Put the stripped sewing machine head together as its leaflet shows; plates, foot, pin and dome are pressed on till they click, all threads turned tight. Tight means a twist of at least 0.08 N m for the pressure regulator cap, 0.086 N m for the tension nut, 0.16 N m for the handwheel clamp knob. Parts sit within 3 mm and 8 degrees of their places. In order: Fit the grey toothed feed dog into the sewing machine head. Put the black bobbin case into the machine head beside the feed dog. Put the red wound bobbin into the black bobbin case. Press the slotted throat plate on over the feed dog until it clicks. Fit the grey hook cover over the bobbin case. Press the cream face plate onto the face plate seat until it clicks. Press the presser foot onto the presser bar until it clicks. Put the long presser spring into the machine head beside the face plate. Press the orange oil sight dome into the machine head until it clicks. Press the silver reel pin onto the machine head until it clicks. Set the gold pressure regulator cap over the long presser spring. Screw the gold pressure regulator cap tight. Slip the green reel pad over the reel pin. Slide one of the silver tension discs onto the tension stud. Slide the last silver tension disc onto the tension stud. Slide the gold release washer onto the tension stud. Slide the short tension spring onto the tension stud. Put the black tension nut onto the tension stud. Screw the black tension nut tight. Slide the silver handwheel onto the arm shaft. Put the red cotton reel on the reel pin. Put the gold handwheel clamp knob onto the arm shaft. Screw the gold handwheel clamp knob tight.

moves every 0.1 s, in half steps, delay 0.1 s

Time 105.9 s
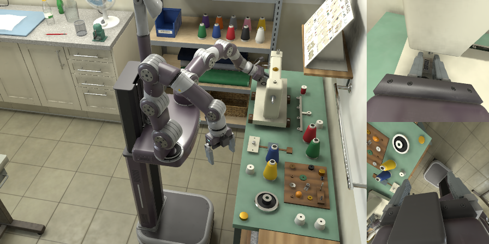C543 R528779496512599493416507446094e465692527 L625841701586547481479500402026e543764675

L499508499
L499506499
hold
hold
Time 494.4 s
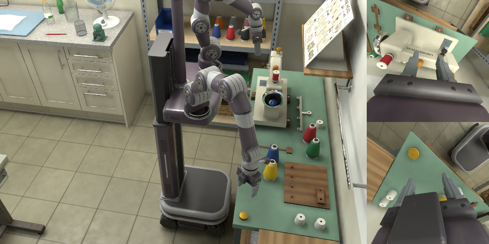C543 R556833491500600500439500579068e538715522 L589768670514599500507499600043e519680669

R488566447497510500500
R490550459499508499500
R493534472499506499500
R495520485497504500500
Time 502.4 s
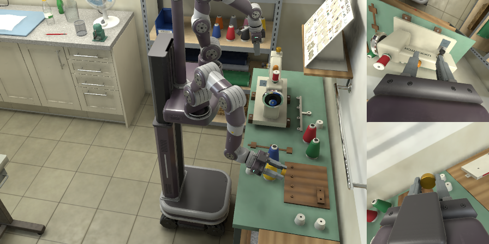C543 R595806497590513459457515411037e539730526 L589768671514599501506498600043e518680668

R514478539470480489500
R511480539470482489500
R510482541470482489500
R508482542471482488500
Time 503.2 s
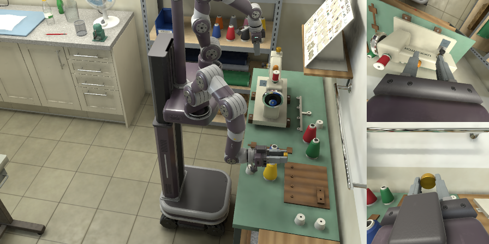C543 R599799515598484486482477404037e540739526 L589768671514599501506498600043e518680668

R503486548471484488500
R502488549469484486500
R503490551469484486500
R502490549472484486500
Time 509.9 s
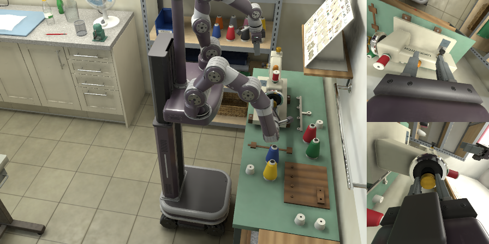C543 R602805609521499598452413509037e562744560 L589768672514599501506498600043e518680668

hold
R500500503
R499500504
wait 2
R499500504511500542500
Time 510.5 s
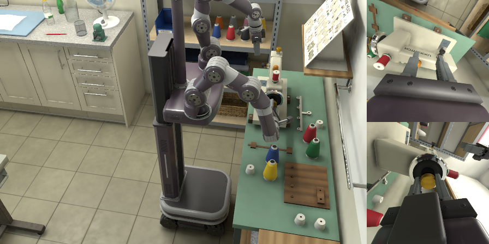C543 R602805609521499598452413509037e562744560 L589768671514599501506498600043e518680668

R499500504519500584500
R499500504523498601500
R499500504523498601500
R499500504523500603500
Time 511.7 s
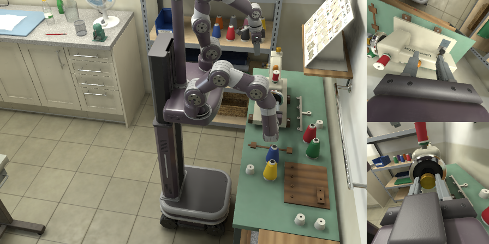C543 R602805609522498598596518479037e570740558 L589768672514599501506498600043e518680668

R499500504523498603500
R499500504523498601500
R499500504523498601500
R499500504525498602500
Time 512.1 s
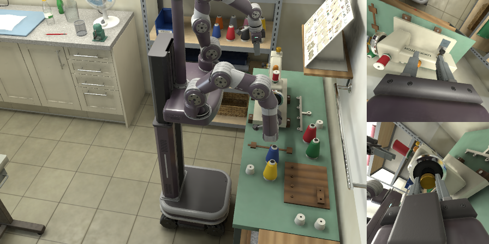C543 R602805609522499597563576487037e572740557 L589768672514599501506498600043e518680668

R497500503525498602500
R497498503525498602500
R497498503523498601500
R497498503525498602500
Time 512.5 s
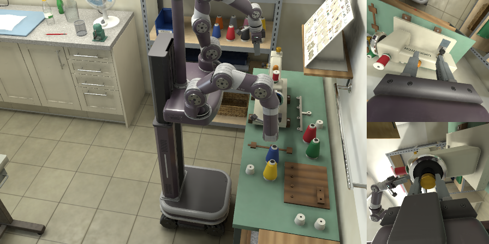C543 R602805609522499598483598505037e574739556 L589768672514599501506498600043e518680668

R497498503525498602500
R497498503524500599500
R497498503521500594500
R497498503515500559500
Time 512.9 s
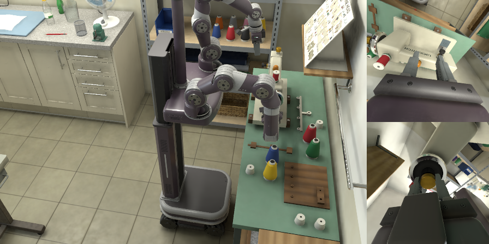C543 R602805609522499598426565517037e575738556 L589768672514599501506498600043e518680668

R497498503507500519500
hold
hold
R497498503500500500510
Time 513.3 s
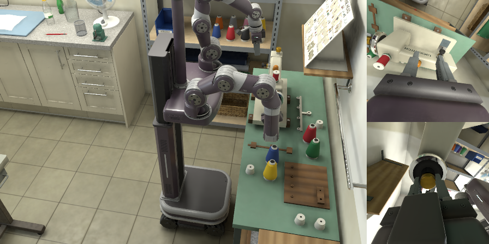C543 R602805609521499598416551519037e576739556 L589768672514599501506498600043e518680668

R497498503500500500509
hold
hold
R499498499499500492500
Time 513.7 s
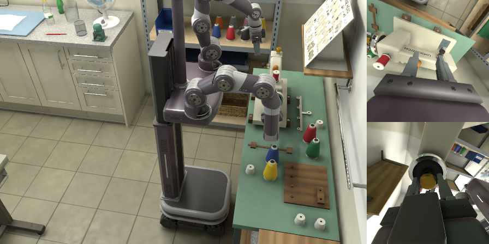C543 R602805609521499598416550519046e576738556 L589768672514599501506498600043e518680668

R499498499492500455500
R497498500481500416500
R499498501478502398500
R499498501477502394500
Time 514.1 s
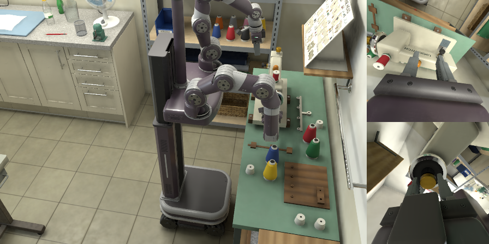C543 R602805609522498598453587512046e575739556 L589768672514599501506498600043e518680668

R497498500477500394500
R497498500477500394500
R499498499477500394500
R497498500477500394500
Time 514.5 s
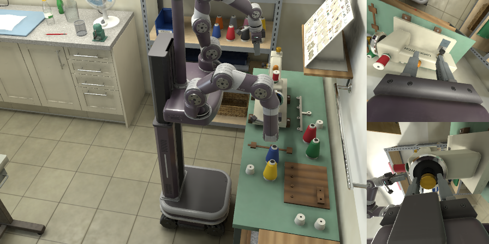C543 R602805609522498598521598497046e574739557 L589768672514599501506498600043e518680668

R497498500477502394500
R497498500477502394500
R497498500477500397500
R497498500477500397500
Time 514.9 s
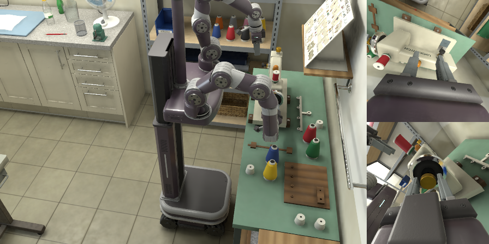C543 R602805609522498598589542481046e571740557 L589768672514599501506498600043e518680668

R499500499477500394500
R499498499477502394500e482506505 Le500500500
R497498500477502394500
R497498500477500394500
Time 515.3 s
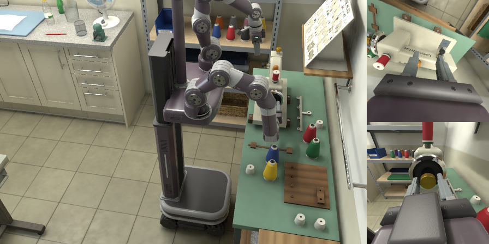C543 R602805609521498598594472479046e569741558 L589768672514599501506498600043e518680668

R497500500475500395500
R497500500477502394500
R499498501478500395500
R499498501477500397500
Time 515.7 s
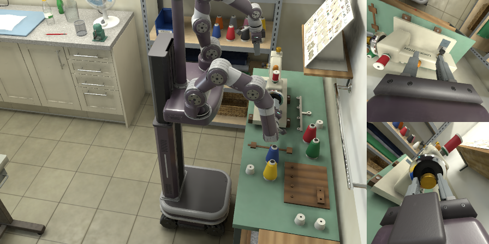C543 R602805609521498598543411489046e566742559 L589768672514599501506498600043e518680668

R499500499478502395500
R499500499478502395500
R497498500477500394500
R497498500477500394500
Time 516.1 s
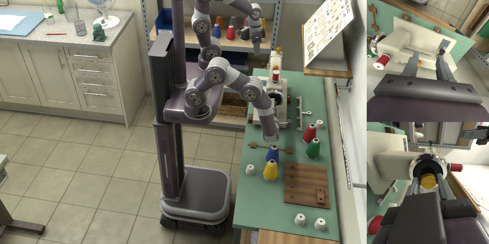C543 R602805609521499598457410508046e563744560 L589768672514599501506498600043e518680668

R500498500477500394500
R500500500477502394500
R497498500477502394500
R497498500478500401500
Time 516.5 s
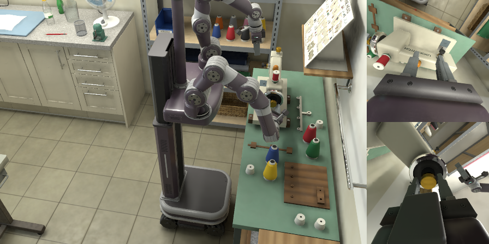C543 R602805609521499598406471520046e559745561 L589768672514599501506498600043e518680668

R499498499486500429500
R497500500490500459500
R499500501495500482500
R499498501
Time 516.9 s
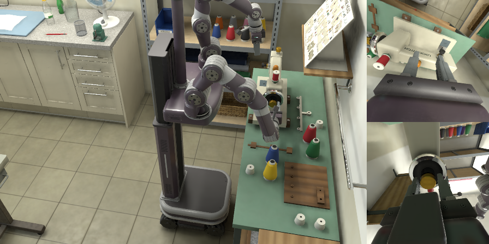C543 R602806609521499598403509521046e557746561 L589768672514599501506498600043e518680668

hold
R499498499501500501460
R499498499501500501460
R499498499500500500490
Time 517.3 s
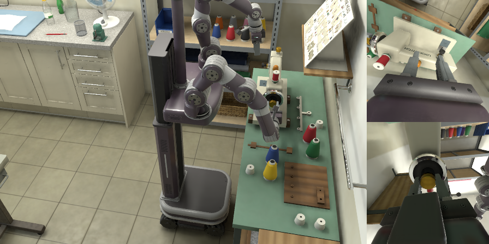C543 R602805609521499598403508521037e557746561 L589768672514599501506498600043e518680668

R499498499500500500490
R499498499502500507490
R499498499508500542500
R497498500518500580500
R497498500521500596500
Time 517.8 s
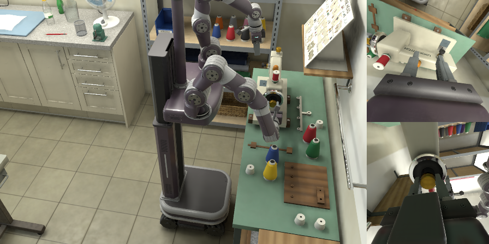C543 R602805609521499598403486521037e559745561 L589768672514599501506498600043e518680668

R499498499522500599500
R499498499523500601500
R499498499522500599500
R499498499522498599500
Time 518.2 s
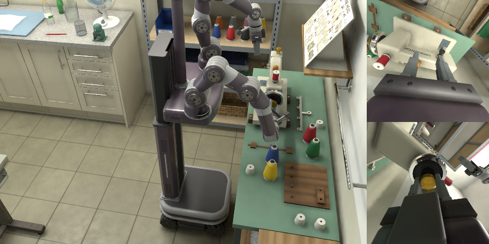C543 R602805609521499598433427514037e561744560 L589768672514599501506498600043e518680668

R500498500522498599500
R500498500523500601500
R500500500523500601500
R500500500522500599500
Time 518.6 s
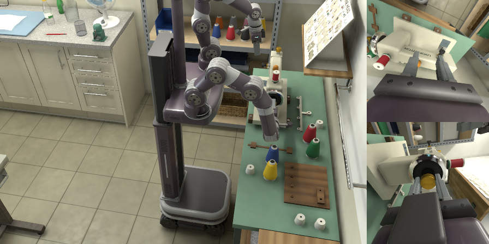C543 R602805609521499598512401496037e565742559 L589768672514599501506498600043e518680668

R500500500522500599500
R500500500523500601500
R500500500523500601500
R499500499522500599500
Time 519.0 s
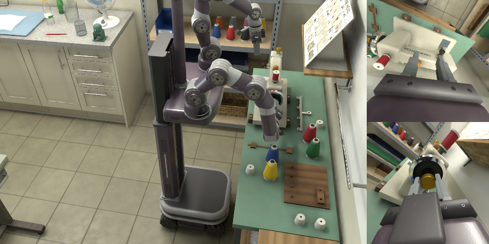C543 R602805609521498598576438482037e568741558 L589768672514599501506498600043e518680668

R499500499522500599500
R497500500523500601500
R497500500523498601500
R497500500522498599500
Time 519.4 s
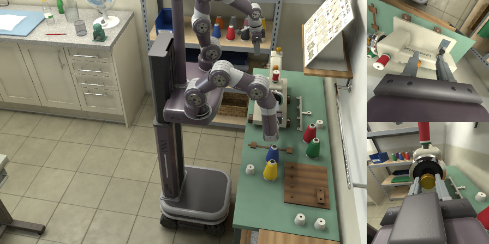C543 R602805609522498598597511479037e571740557 L589768672514599501506498600043e518680668

R497500500522498599500
R497500500523498601500
R497500500522498599500
R497500500522498599500
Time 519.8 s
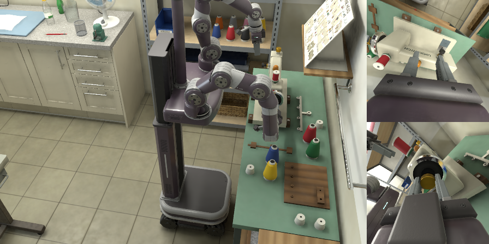C543 R602805609522498597569571486037e572739557 L589768672514599501506498600043e518680668

R496500502523498601500
R496500502523498598500
R496500502523498598500
R496498502524498599500
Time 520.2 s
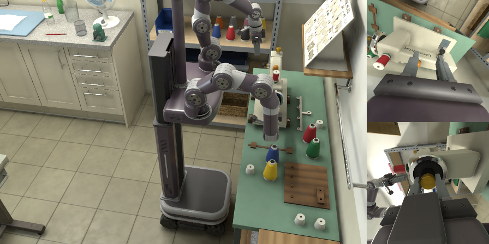C543 R602805609522499598500600501037e574739557 L589768672514599501506498600043e518680668

R496498502523500601500
R496498502523500601500
R496498502521500594500
R497498500513500557500
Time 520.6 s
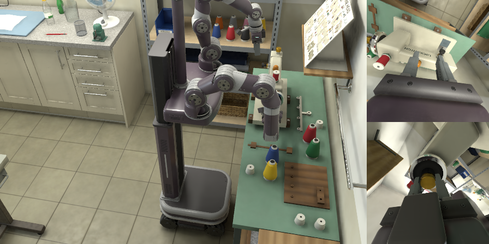C543 R602805609522499598426565517037e576738556 L589768672514599501506498600043e518680668

R497498500506500521500
hold
hold
R497498500501500499510
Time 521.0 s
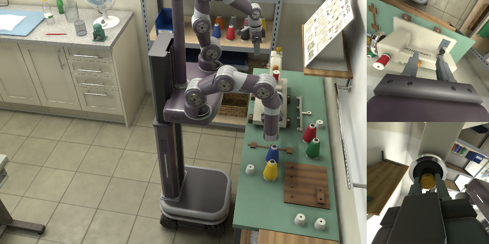C543 R602805609522499598416550519037e576738556 L589768672514599501506498600043e518680668

hold
hold
hold
R497498500498500493500
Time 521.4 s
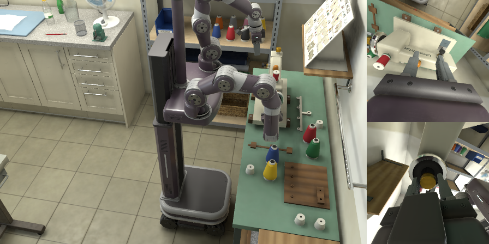C543 R602805609522499598416550519047e576739556 L589768672514599501506498600043e518680668

R497498500489500455500
R499498501482500415500
R499498501478500398500
R497498500477502397500
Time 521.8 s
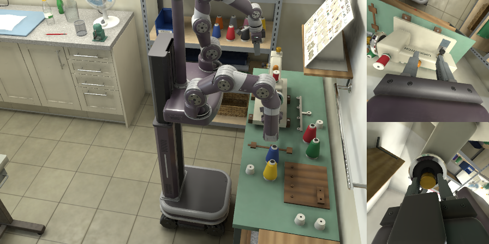C543 R602805609521499598437576515047e575739556 L589768672514599501506498600043e518680668

R497498500478502395500
R499498499478500395500
R499498499477500394500
R497498500477500394500
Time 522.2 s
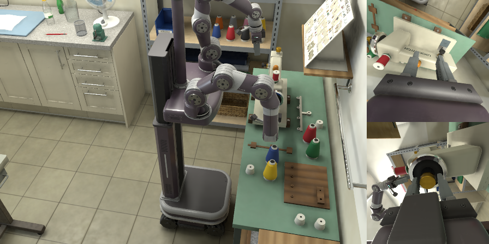C543 R602805609522498598521598497047e574740557 L589768672514599501506498600043e518680668

R499498501475500395500
R499498501475502395500e483502507 Le501500501
R497498500477502394500
R497498500477500394500
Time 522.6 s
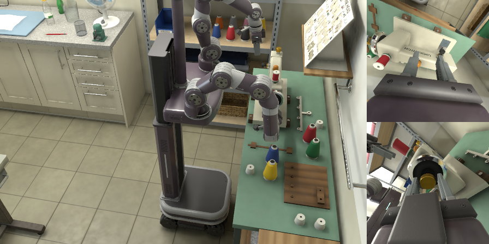C543 R602805609522498598584551482047e571740558 L589768672514599501506498600043e518680668

R497498500477500397500
R497498500478500395500
R497498500477502394500
R497500500477502397500
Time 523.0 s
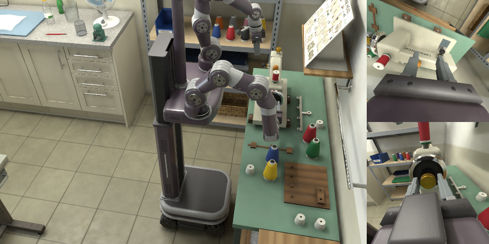C543 R602805609521498598596482479047e569741558 L589768672514599501506498600043e518680668

R497498500477500394500
R497498500477500394500
R500498500477502394500
R499500501478502395500
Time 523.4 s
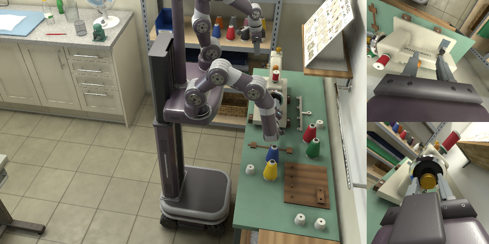C543 R602805609521498598552416487047e567742559 L589768672514599501506498600043e518680668

R497500500477500394500
R497500500477500394500
R499498499477500394500
R497498500477500394500
